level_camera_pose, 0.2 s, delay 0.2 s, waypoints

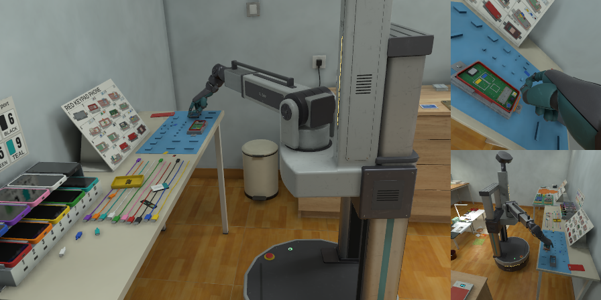R -156 577 1752, 1 100 0, -98 1 18, 0, tips 33 80 93, 29 110 116, 5 29 74, -8 26 69, -20 30 70. Base. Camera 1405, -3 40 91, 100 7 0
R461644688501600500402501518000t500500500i500500500m500500500r500500500l500500500 B500500500

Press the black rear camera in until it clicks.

R473641684520598497404520518000t500498501r500500499l501500496
